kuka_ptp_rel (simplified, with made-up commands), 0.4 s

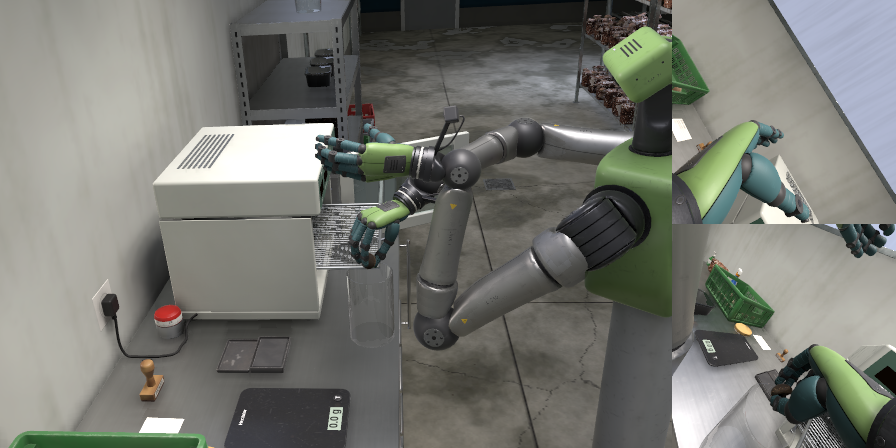R joints 92 -11 -92 76 69 -29 26, 460 365 1113, 11 41 -91, 25 87 42, 15, tips 17 29 124, 22 57 125, 4 60 126, -12 52 121, -28 55 109. L joints 43 22 17 142 -4 -91 98, 462 408 1398, 98 -11 17, -11 -99 -2, 96, tips 15 12 123, 21 -106 124, 4 -106 125, -13 -107 122, -28 -104 102. Camera -343 1248 1776, 64 -63 -43, -72 -69 -6

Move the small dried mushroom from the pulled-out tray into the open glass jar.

R: PTP_REL {A1 -1.14, A2 0.03, A3 -0.53, A4 0.04, A5 -1.48, A6 0.51, A7 0.53}
R: GRIP(0.5)
